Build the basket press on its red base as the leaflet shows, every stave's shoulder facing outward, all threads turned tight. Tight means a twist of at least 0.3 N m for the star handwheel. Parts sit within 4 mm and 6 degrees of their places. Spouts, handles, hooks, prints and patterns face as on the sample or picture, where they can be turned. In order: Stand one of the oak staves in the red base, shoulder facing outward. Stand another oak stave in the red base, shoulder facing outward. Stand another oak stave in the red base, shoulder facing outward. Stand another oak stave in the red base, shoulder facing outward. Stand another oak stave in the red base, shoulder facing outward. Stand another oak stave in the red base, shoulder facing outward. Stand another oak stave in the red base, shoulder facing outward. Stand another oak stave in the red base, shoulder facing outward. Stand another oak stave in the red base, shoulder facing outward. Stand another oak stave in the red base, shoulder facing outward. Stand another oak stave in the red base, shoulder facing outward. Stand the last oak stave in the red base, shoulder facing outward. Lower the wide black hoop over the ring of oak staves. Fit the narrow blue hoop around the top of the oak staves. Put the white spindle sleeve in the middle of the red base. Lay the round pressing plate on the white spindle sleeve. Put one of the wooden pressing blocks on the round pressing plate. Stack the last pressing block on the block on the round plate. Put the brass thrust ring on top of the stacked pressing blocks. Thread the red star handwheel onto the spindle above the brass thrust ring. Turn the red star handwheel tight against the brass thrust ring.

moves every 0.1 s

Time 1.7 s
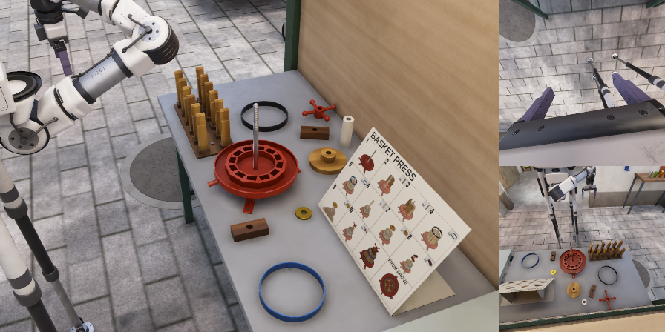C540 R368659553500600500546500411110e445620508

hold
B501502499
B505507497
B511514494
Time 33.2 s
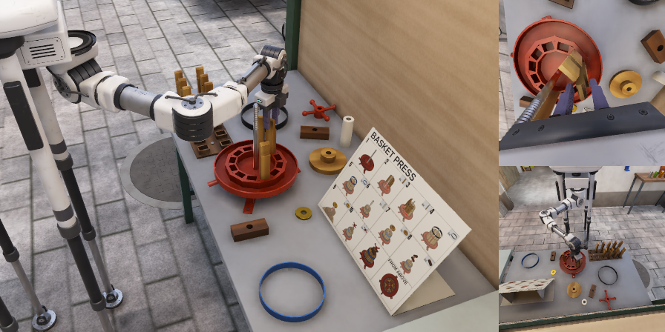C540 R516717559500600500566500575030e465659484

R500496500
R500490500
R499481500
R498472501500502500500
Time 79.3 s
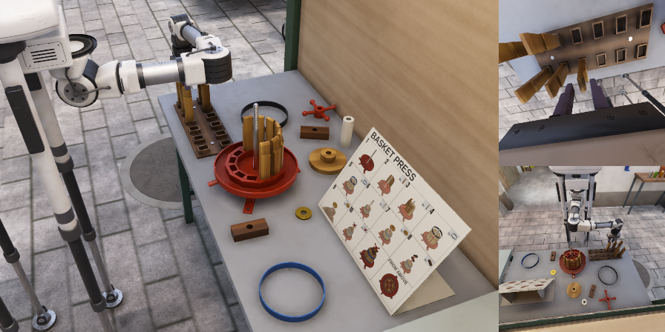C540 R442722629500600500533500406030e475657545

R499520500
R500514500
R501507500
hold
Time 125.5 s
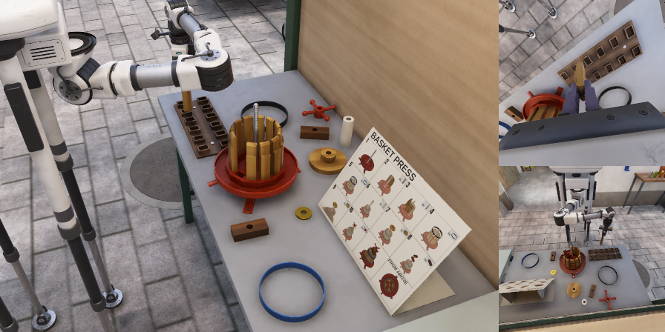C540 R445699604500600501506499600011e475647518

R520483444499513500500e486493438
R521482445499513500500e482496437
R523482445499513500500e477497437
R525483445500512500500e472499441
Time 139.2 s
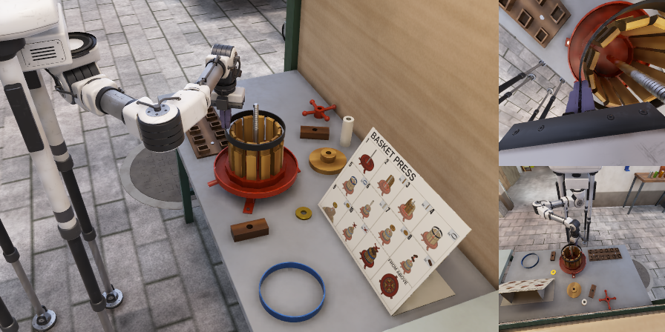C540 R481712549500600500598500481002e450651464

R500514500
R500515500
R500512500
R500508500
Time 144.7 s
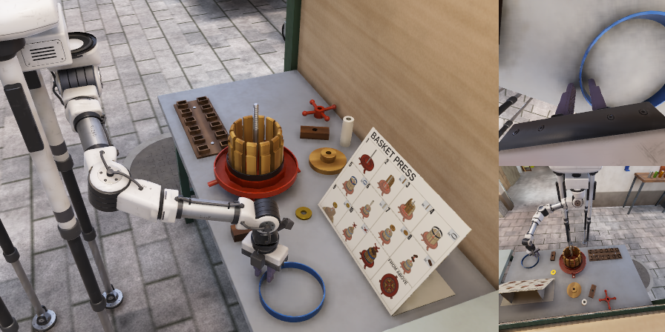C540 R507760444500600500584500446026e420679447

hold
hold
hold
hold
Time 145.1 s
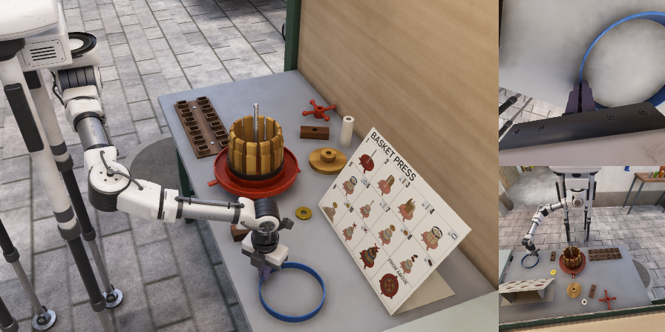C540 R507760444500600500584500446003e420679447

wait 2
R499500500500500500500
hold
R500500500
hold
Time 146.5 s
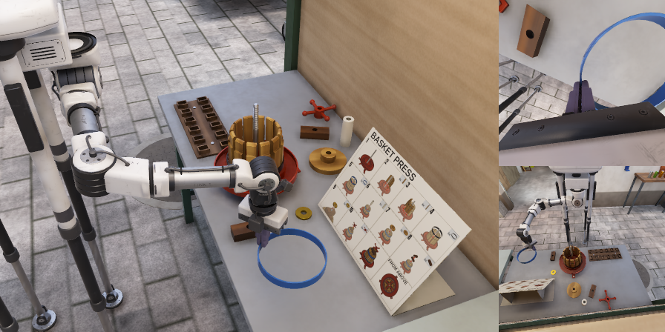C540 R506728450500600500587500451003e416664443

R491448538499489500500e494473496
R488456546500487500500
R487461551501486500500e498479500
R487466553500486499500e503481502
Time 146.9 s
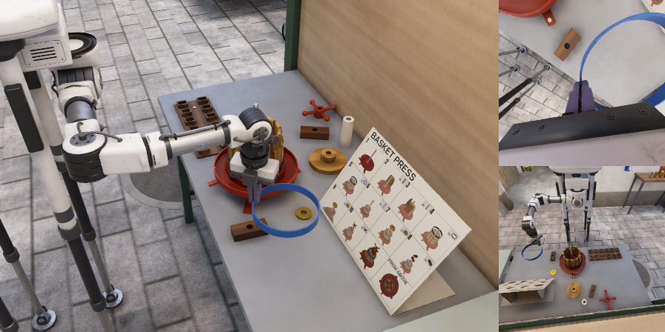C540 R501710470500600500595500468003e414654442

R487467555500485499500e506484503
R486467555500485500500e510483505
R486468555500485500500e514484507
R487468555501485500500e515483508
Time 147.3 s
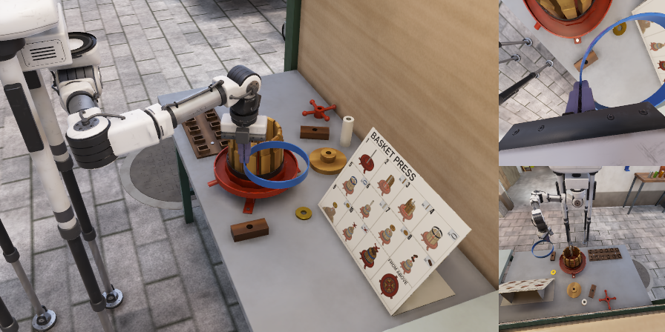C540 R495698491500600499599500488003e419646444

R488467555501485499500e519482511
R487467555500485499500e521481513
R487469554500485500500e525483516
R488472552501486500500e525483518
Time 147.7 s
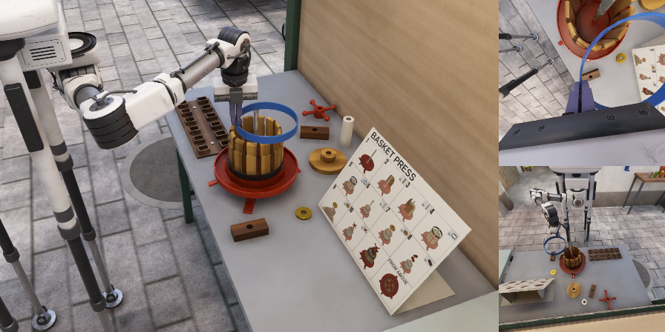C540 R489682517499600500599501513003e428638450

R489480548501487500500
R490491542500488499500
R492506535500490499500
R493523527501493499500e516508510
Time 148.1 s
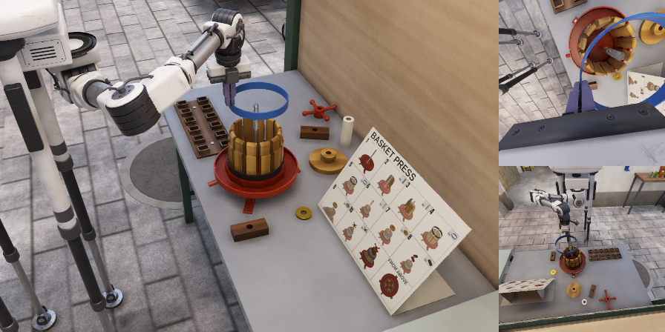C540 R485680533500600499596501528003e438635457

R496535518501496500500e511514504
R498541510501497500500e507519500
R499540504e504519499
R499534502e501516497
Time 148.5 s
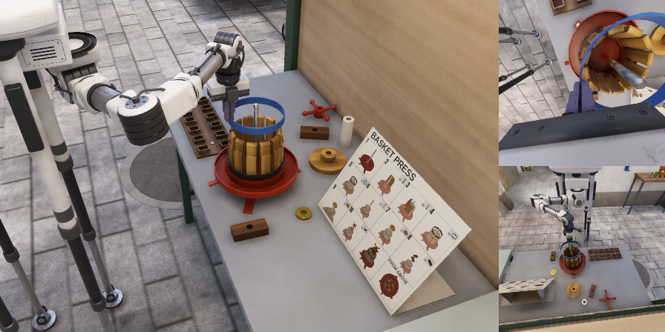C540 R484699538499600500595501532003e442642458

R499523501
R500514500
R500507500
R500502500
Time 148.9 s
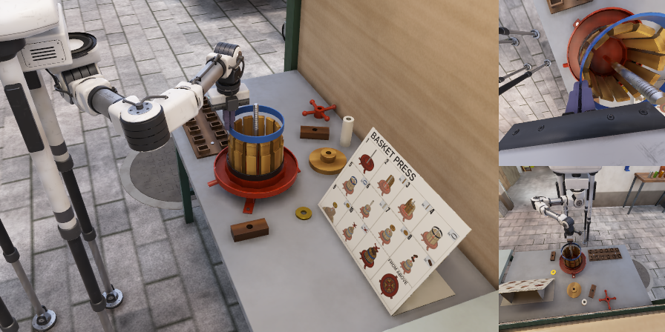C540 R484705539499600500595501532003e443646458

hold
hold
R500499500501500498500
hold
R500499500500500499500
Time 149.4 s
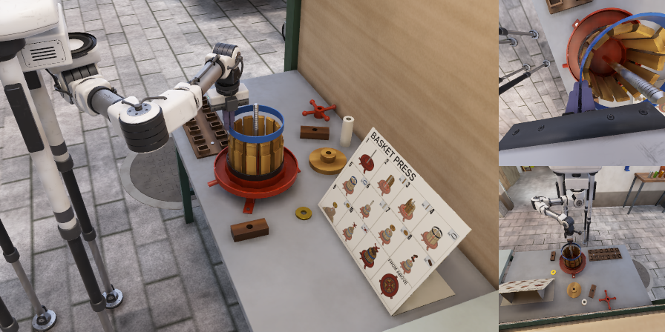C540 R484705538500600500595500532003e442647458

hold
hold
R501501500
R501503501
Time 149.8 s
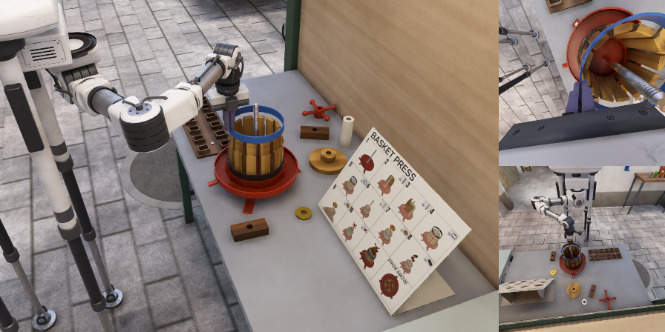C540 R484705538500600500595500532003e442647458

R500506501
R500507500
R500508500
R500508500
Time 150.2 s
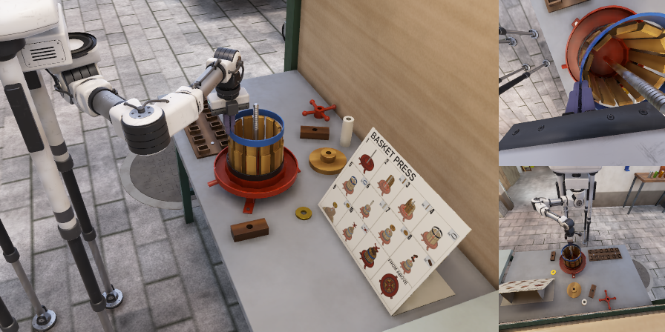C540 R484709539500600500595500532003e443648458

R500506501500500501500
R500503501499500503500
R501500500499500504500
R501499500499500504500
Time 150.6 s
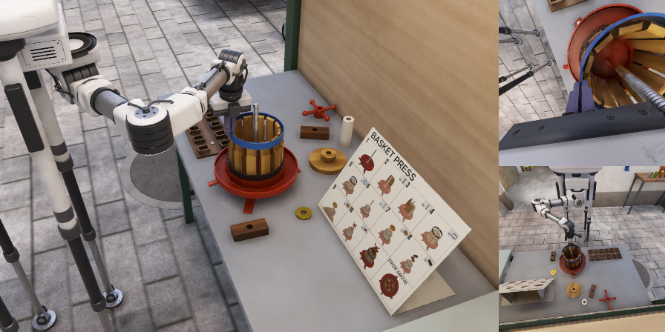C540 R484711539495600499595505532003e445650459

R501499500498500504500
R500499500498500504500
hold
hold
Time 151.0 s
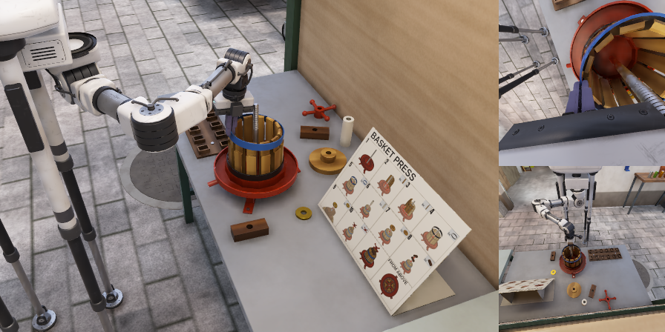C540 R484710539489599496594511532003e447649461

R500500500500500500523
hold
hold
hold
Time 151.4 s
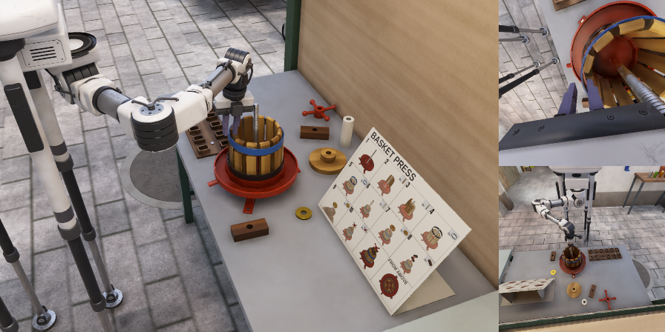C540 R484710539489599496594512532025e447649462

hold
hold
R500500500
R500494500e500494501
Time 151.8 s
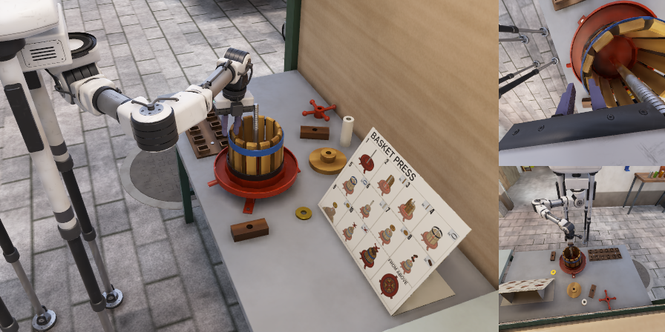C540 R484710539489599496594511532026e447649461

R500485500e499488501
R500471500e498484501
R500458499e497481501
R501449499e496475502
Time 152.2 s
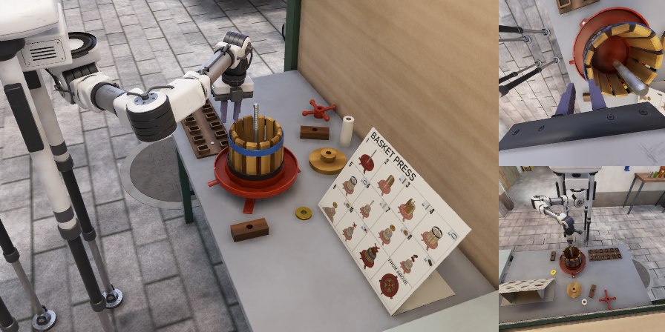C540 R484695539489599497594511532026e446643462

R501446499e496473504
R500451500e497476505
R500460500e498481505
R500473500
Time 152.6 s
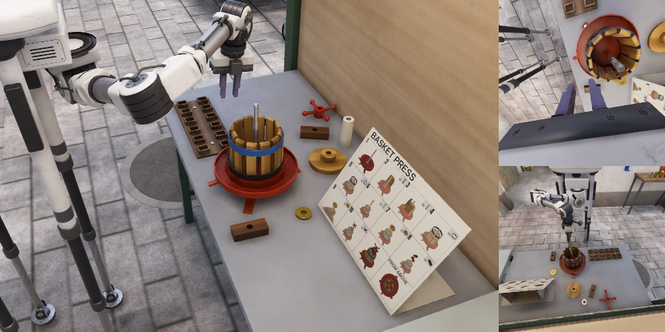C540 R484676539489599497594511532026e445632464

R500484500
R500493500
hold
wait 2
B500502499
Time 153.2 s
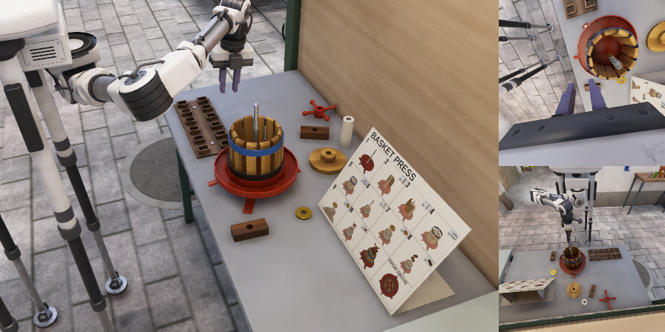C540 R484673539489599497594511532026e445631464

B502506496
B503510492
B504515489
B505519487
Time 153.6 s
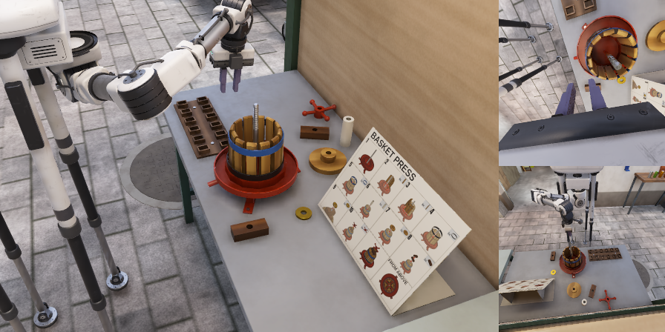C540 R485673540489599497595511530026e443631466

B507523484
B508527481
B509530479
B510533477
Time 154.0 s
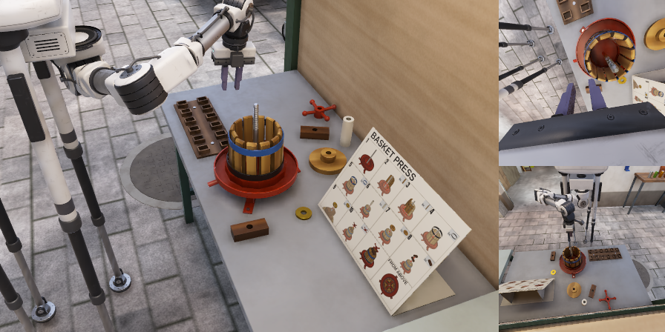C540 R486673543489599498596511525026e440631471

B511536475
B512538473
B513540472
B513541471
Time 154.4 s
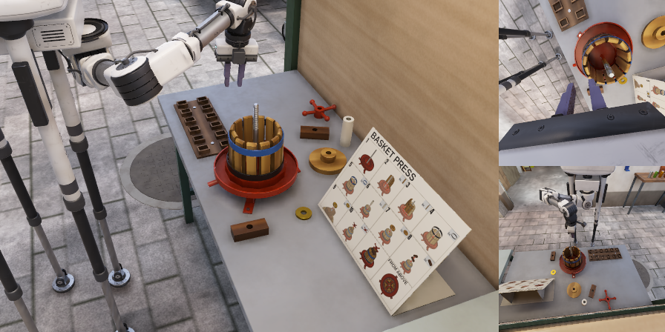C540 R488673547489599499598511517026e437631480

B513542470
B513543470
B514544469
B514544469
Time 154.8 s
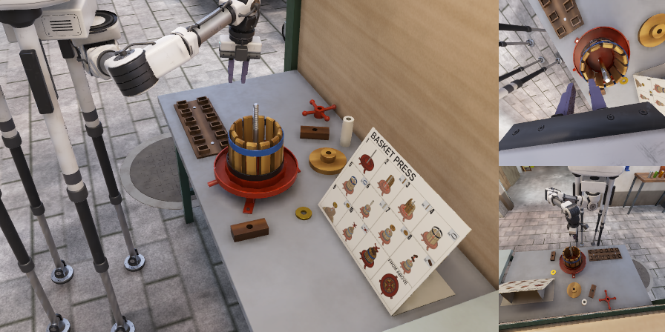C540 R490673552489599500599511508026e433631490

B513543470
B513541471
B512540472
B512538473
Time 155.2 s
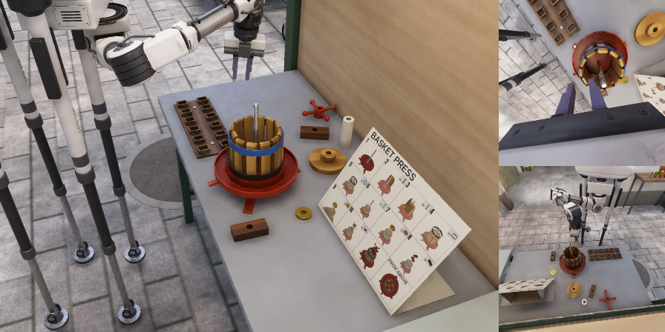C540 R493673557489599501599511499026e431631500

B511536475
B510534476
B509531478
B508527481
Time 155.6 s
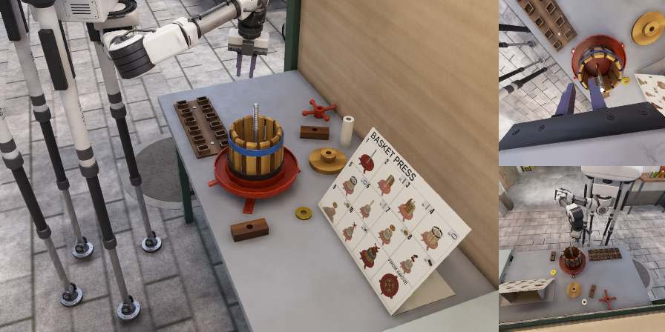C540 R496673561489599501599511492026e429631508

B507523484
B506519486
B505515489
B503512492
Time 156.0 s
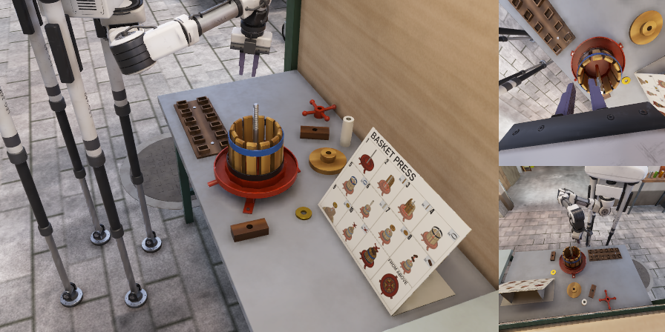C540 R497673562489599502599511488026e429631512

B502507495
hold
hold
hold
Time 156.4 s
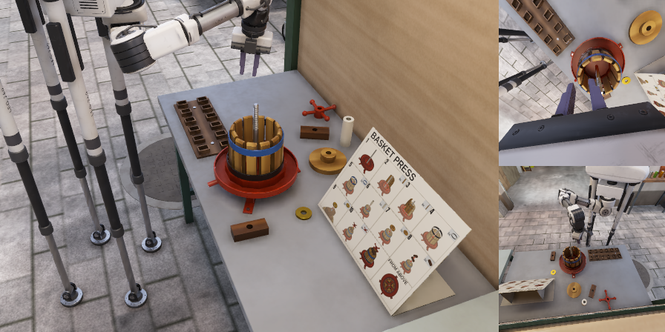C540 R498673562489599502598511487026e429631513

hold
hold
R506503502499498500530
R513506504498496500500
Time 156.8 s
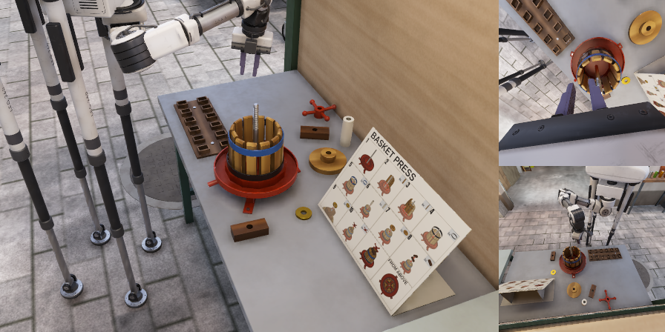C540 R498673563489599502599511487026e430631514

R524511509497493499500
R535515513496490499500e536503513
R545520516495487498500e544503519
R551522518494485498500e548505524
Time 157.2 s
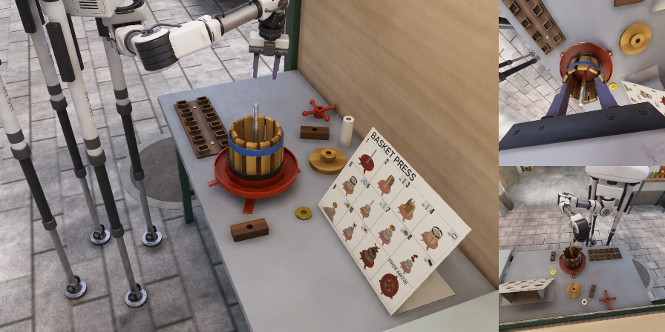C540 R513680568491599494600510501054e445632519

R554524519494484497500e548508527
R555524520494484496500e546510530
R556524520494484496500e542510532
R556524520495484496500e539510534
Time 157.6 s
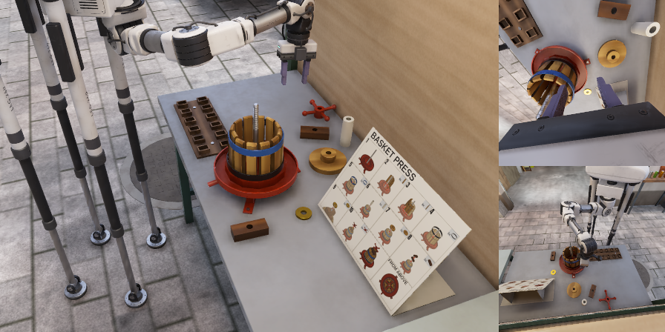C540 R537690576497599484597507524056e465636532

R556524520495484495500
R556524520495484494500
R556524520495484494500
R556524520495484494500e528515540
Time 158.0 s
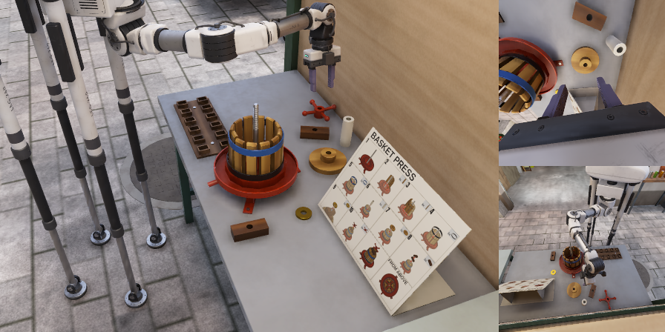C540 R558699584506597478590504543056e480643549

R554527520496484494500e526517541
R551531519497485494500e522520540
R541539515497488495500
R530544511498491496500
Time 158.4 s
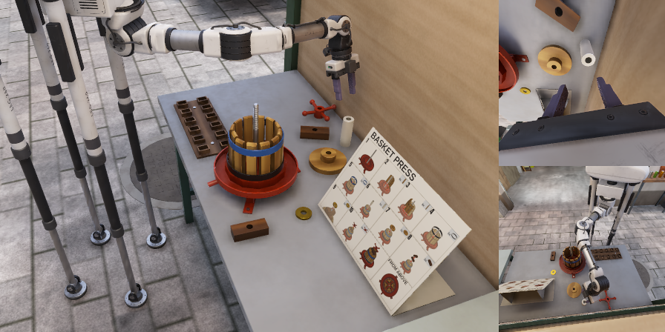C540 R581714593519595474577501563056e490652566

R517543506499495497500
R508536502500497498500
R503525500
R501516500
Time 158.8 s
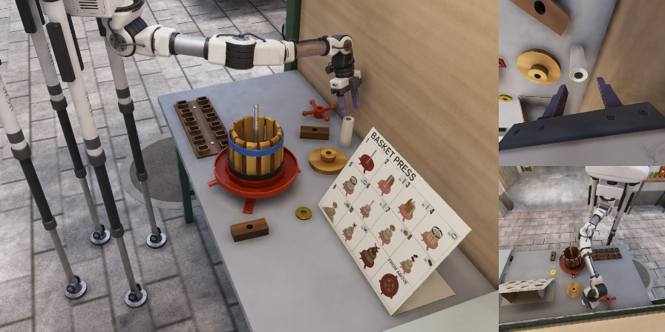C540 R586729594523594475574500567056e492661571

hold
R500502500
hold
hold
hold
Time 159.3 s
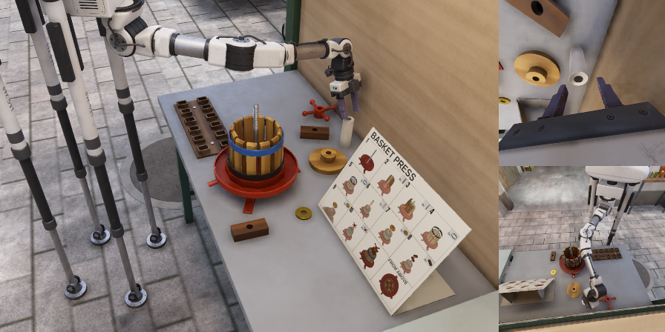C540 R586731594523594475574500567056e492662571

R497504500e500499498
R494508501e498499495
R495512501
R497515500
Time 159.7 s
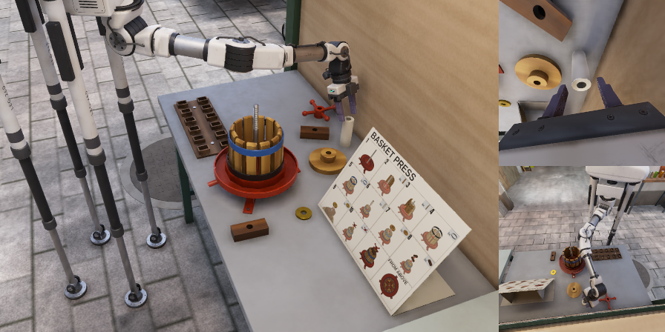C540 R585735595523594475574500567056e491662570

R499514500
R500509499
R500505500
hold
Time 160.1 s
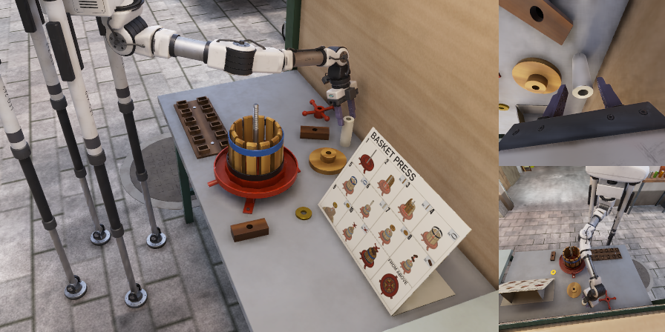C540 R585738594523594475574500567056e491665570

hold
R500500500500500500460
R500499500500500500460
R500499500500500500460
hold
R500500500500500500460
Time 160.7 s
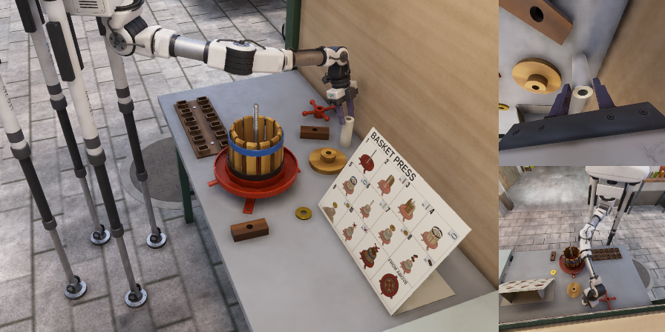C540 R585738594523594475574500567037e491665570

R500500500500500500463
hold
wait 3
R500494500
R499486500
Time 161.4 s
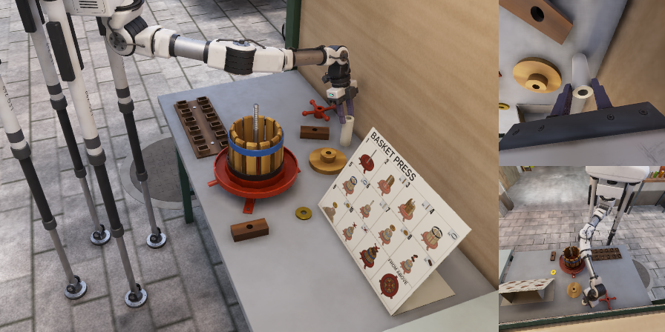C540 R585737595523594475574500567036e491665570

R498473498
R495461497e497476487
R487451493e491468477
R477447489e486466469
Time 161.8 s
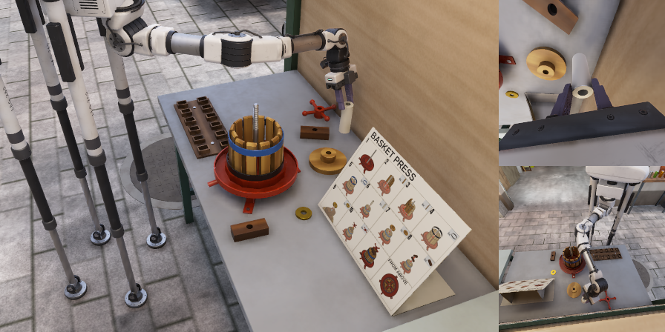C540 R580719592524594475574499567036e489655564

R467449484
R460456480
R455460478
R453463477e466471460
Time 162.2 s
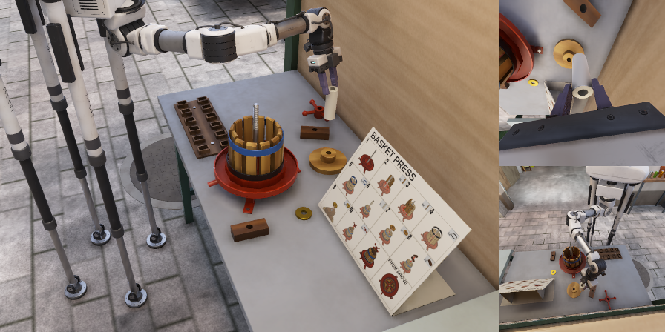C540 R563700584524594475574499568036e479642546

R452464477
R452464477
R453464477
R453464477e458477473
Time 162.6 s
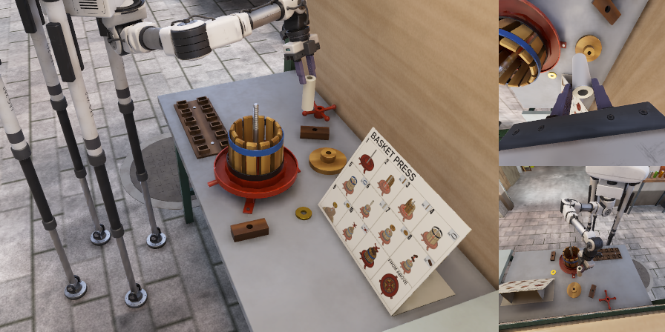C540 R542685574524594475574500568036e462632531

R453464477e455477476
R452463477e453480478
R453463477e452484480
R454464477500501500500e452486483
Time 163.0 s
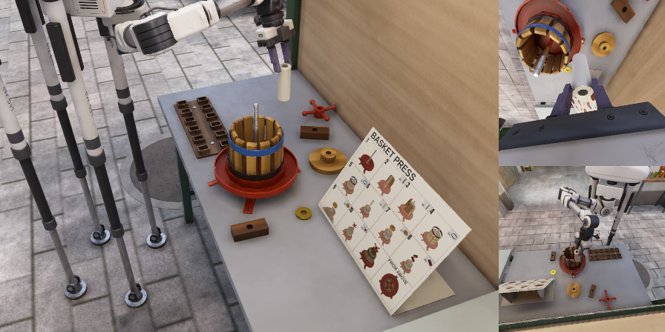C540 R522669564524594475574500567036e442623521

R456467479e453490486
R459469480e457493489
R465473483e463495492
R471478486e469496495
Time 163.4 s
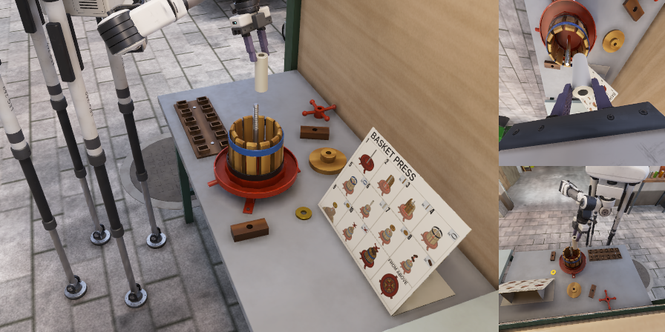C540 R505657557523594475574500567036e423620516

R477486488
R483494491
R489505494
R494514497
